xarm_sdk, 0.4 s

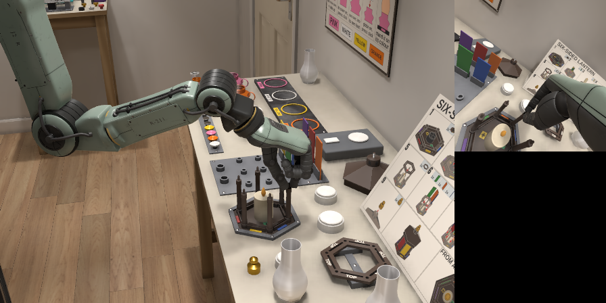R 534 -274 957, 9 -3 -100, 94 -32 9, 0, tips 19 46 149, 22 67 151, 8 52 89, -13 48 80. Base. Camera 20 -1108 1556, 36 80 -47, 90 -43 -3
arm.set_servo_cartesian([534.5, -273.5, 957.1, 174.6, 0.1, 71.0])
arm.set_gripper_position(0)
arm.move_thumb(19.3, 46.2, 149.0)
arm.move_index(22.0, 66.9, 151.1)
arm.move_middle(7.5, 52.3, 89.3)
arm.move_ring(-13.3, 48.3, 79.5)
base.move(0.0, 0.0, 0.0)

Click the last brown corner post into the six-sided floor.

arm.set_servo_cartesian([534.4, -273.9, 945.8, 174.7, 0.1, 71.0])
arm.move_thumb(21.0, 57.7, 144.6)
arm.move_index(23.9, 55.3, 146.3)
arm.move_middle(8.5, 52.3, 85.3)
arm.move_ring(-13.3, 48.3, 75.5)
